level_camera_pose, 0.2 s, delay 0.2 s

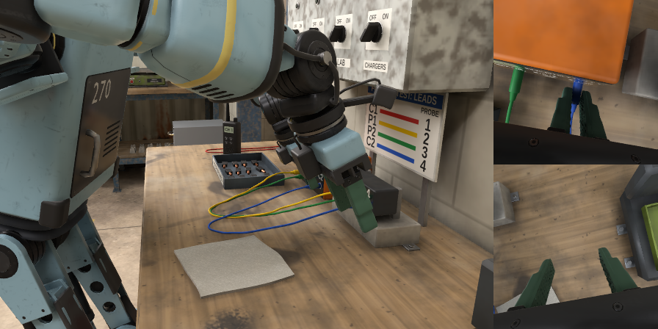R 143 216 518, 41 91 9, 21 0 -98, 60. L 155 323 951, 41 91 9, 21 1 -98, 12. Base. Camera 363, 0 28 96, 100 0 0
R536554379541591509521500402060 L539581488541591509521501402012 B500500500

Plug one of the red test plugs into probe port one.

L538579488542590510521501402022
